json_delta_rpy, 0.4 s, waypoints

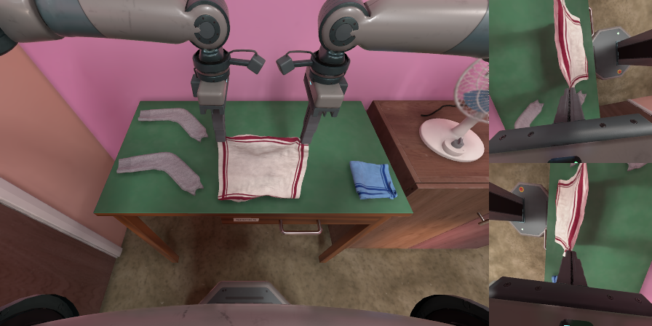R 505 -156 292, -6 0 -100, 100 -3 -6, 2. L 511 60 292, -6 0 -100, -100 3 6, 2. Base. Head 0 54. Camera 129 -1 709, 58 0 -82, 0 -100 0

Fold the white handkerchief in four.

{"right": {"position": {"x": 91.4, "y": -2.4, "z": -56.2}, "rotation": {"roll": 0.0, "pitch": -0.5, "yaw": 0.0}, "grip": 0.03}, "left": {"position": {"x": 91.2, "y": -2.3, "z": -55.9}, "rotation": {"roll": 0.0, "pitch": -0.8, "yaw": 0.0}, "grip": 0.02}, "base": {"forward": -0.2, "left": 0.0, "turn_left": 0.0}}
